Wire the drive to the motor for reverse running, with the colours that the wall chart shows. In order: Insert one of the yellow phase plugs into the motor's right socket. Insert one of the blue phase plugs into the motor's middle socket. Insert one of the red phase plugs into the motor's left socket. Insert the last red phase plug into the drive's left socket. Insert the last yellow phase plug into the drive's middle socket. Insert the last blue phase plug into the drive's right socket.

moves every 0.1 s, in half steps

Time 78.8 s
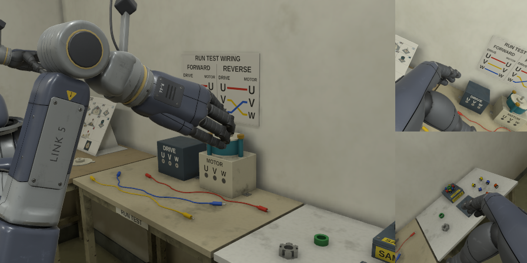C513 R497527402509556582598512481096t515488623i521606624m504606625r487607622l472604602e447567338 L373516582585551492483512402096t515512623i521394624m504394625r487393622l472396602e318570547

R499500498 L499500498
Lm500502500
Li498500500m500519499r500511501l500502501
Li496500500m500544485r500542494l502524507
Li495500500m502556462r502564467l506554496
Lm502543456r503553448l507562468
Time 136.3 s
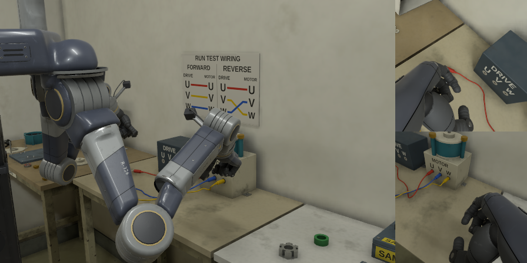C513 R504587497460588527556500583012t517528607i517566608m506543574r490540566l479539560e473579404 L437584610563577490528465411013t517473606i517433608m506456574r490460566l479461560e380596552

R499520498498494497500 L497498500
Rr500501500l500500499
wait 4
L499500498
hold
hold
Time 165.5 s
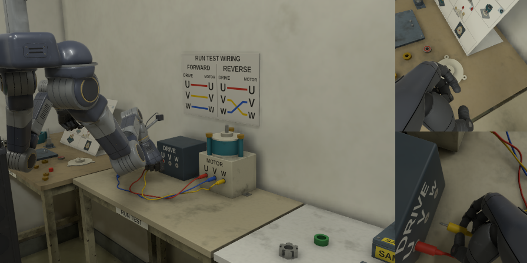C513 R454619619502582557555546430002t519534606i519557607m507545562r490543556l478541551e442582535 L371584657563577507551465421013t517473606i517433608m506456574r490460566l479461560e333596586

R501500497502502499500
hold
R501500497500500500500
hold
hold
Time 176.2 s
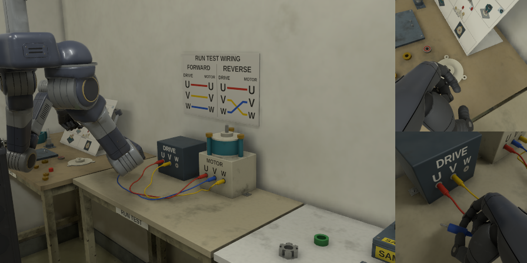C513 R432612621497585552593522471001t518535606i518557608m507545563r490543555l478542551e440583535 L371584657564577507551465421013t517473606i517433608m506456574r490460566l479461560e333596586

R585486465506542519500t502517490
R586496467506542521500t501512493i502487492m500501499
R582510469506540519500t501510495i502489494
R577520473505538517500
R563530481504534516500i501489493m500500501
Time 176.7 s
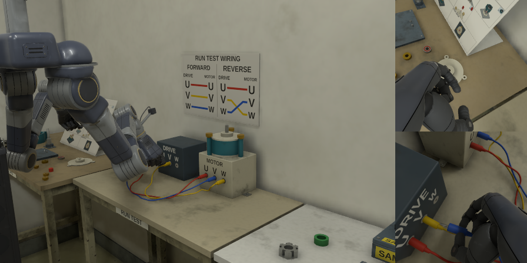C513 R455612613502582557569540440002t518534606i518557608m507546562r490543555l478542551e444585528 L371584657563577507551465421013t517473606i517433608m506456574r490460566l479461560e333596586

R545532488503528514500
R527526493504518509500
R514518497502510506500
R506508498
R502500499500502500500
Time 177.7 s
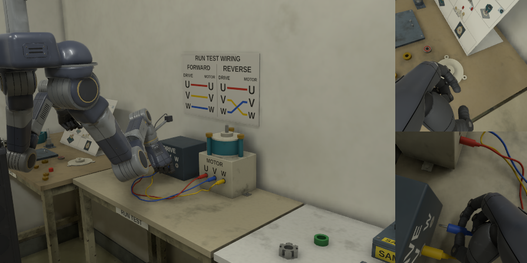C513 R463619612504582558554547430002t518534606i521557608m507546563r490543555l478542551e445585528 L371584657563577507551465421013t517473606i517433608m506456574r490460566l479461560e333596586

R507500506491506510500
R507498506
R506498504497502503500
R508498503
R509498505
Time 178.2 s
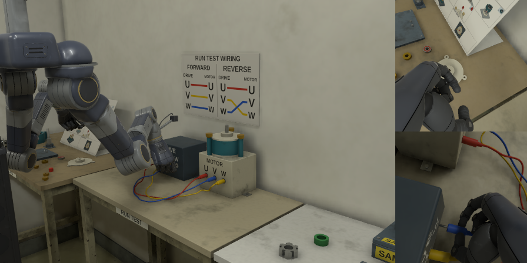C513 R465619614501585553549546426002t518534606i521557608m507546563r490543555l478542551e446582533 L371584657563577507551465421013t517473606i517433608m506456574r490460566l479461560e333596586

R509498507
R512498508t503511494
R513498510t503512494i500488492
R513496512t504514492i501486490
R516496513t504517491i501484489
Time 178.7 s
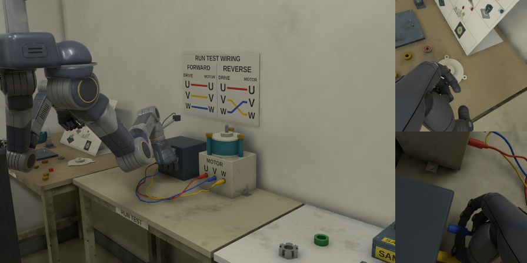C513 R468619616501585553549545426002t517534606i520557608m507546563r490543555l478542551e447580535 L371584657564577507551465421013t517473606i517433608m506456574r490460566l479461560e333596586

R516496513t504519489i502482487
R518496512t505521487i504481486e512488508
R517496515t506523485i505479484
R513494512
R513494510t505522486i505478484
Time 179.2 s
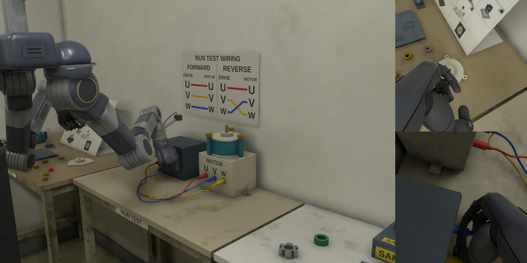C513 R469619617501585553549545426001t516535605i518557607m507546563r490543555l478542551e448578536 L371584657564577507551465421013t517473606i517433608m506456574r490460566l479461560e333596586

R509496505
R504498498
R502498499
hold
hold
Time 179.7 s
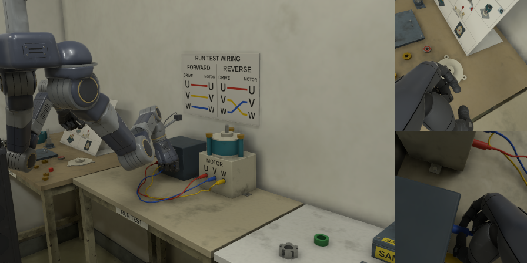C513 R469619617501585553549546426001t516535606i519557608m507546563r490543555l478542551e448579535 L371584657563577507551465421013t517473606i517433608m506456574r490460566l479461560e333596586

R507496506
R513494510
R513494512
R514494514
R517494515
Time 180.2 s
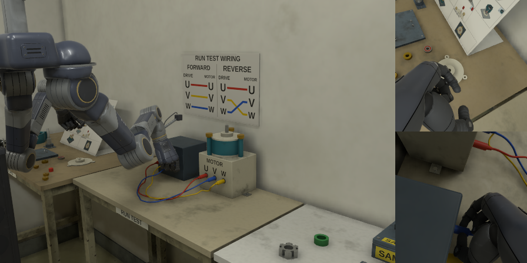C513 R469619617501585552549545425001t514536605i518557608m507546563r490543555l478542551e448578536 L371584657564577507551465421013t517473606i517433608m506456574r490460566l479461560e333596586

hold
R509496507
R503496503
R503498501
hold
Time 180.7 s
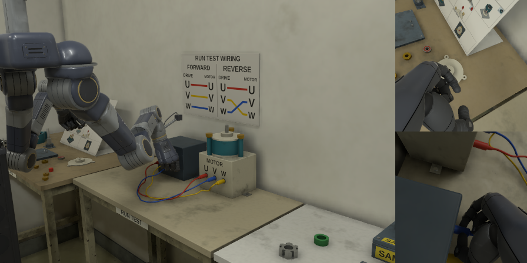C513 R469619617501585553549546426001t514536605i518557608m507546563r490543555l478542551e448579536 L371584657563577507551465421013t517473606i517433608m506456574r490460566l479461560e333596586

hold
R502498499
R498498496
hold
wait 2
Rt503512493i503488493
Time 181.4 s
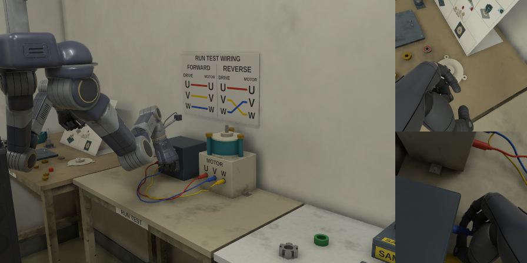C513 R469619617501585553549546426001t515536606i519557608m507546563r490543555l478542551e448579535 L371584657563577507551465421013t517473606i517433608m506456574r490460566l479461560e333596586

R502498499t499500500i500499500
Rt500498500i500501500
R499498498t500497500i500502500
R496500495502498499500t501496500i500503499
R495500493503494497500t501492501i499508499m500499503r500499502l500499501
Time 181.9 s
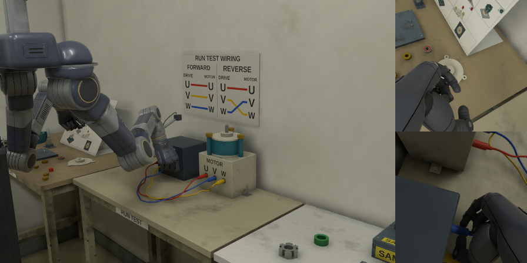C513 R469619617501584554550546427006t515532606i518560608m507546563r490543555l478542551e448580535 L371584657563577507551465421013t517473606i517433608m506456574r490460566l479461560e333596586

R492502490501492493500t502495500i499508499m500499506r500496504l501498505
R488502487503490490500t502497500i499505500r500499505l500499504
R488500487503488490500m499500506r500499503l501498504
R491500489503490490500m499500505r500500506l501499504
R494502490501492493500m500499505l501499504
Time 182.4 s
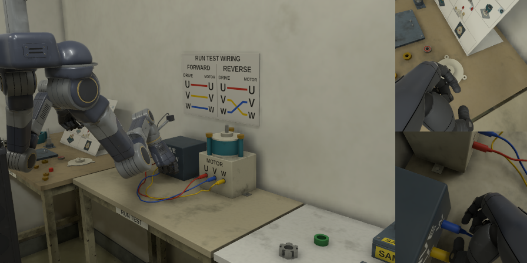C513 R466619615503583556560543433013t517527606i517567608m506544571r490541561l479539556e447583530 L371584657563577507551465421013t517473606i517433608m506456574r490460566l479461560e333596586

R495500493500494496500m500500502
Ri500499500m500500502r500500502l500500502
Rm500500501
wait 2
R501500497t499492501i499509500
Rt498487503i498514503
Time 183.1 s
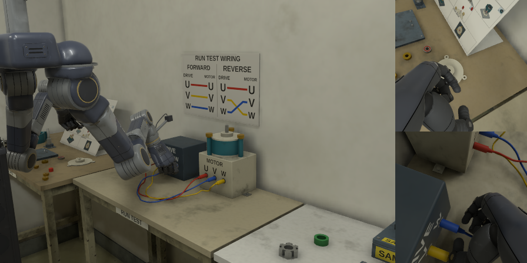C513 R466619614503583556563542434018t517524607i517570608m506544574r490540566l479539560e446584529 L371584657563577507551465421013t517473606i517433608m506456574r490460566l479461560e333596586

R501498497t498487503
R501494497
R502484488t500497501
R499472477
R487460453502492499500
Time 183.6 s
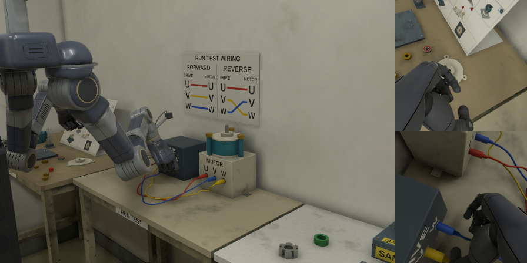C513 R466615611503583556563542435034t515513610i515580611m506544574r490540566l479539560e447585528 L371584657563577507551465421013t517473606i517433608m506456574r490460566l479461560e333596586

R478452429503484497500e499526444
R474446416504476494500e494530433
R473444414503472492500
R472448414503470492500
R472452416503470492500
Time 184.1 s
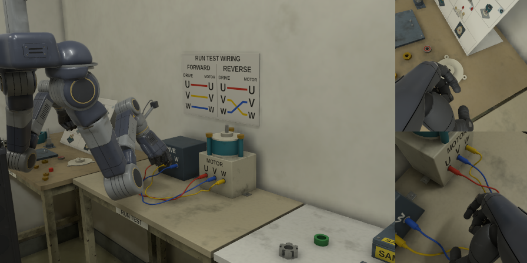C513 R458600588493581559580540454034t515513610i515580611m506544574r490540566l479539560e443593510 L371584657564577507551465421013t517473606i517433608m506456574r490460566l479461560e333596586

R475466424501476493500
R481480437502480495500
R486492456501486497500
R491500473
R495502487500498500500
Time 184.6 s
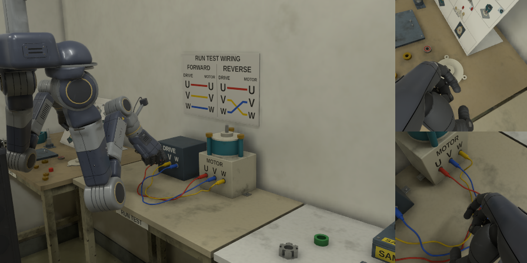C513 R454597576488580558586537466034t515513610i515580611m506544574r490540566l479539560e432597498 L371584657563577507551465421013t517473606i517433608m506456574r490460566l479461560e333596586

hold
hold
hold
hold
hold
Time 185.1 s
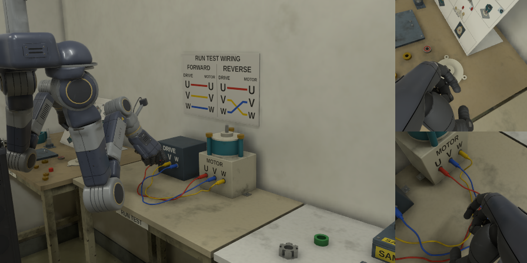C513 R454597576488580558586537466034t515513610i515580611m506544574r490540566l479539560e432598497 L371584657563577507551465421013t517473606i517433608m506456574r490460566l479461560e333596586

hold
hold
hold
hold
hold
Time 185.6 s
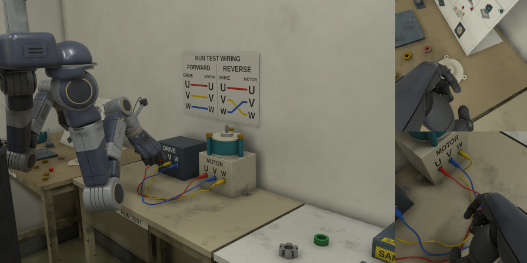C513 R454597576488580558586537466034t515513610i515580611m506544574r490540566l479539560e432598497 L371584657563577507551465421013t517473606i517433608m506456574r490460566l479461560e333596586

done
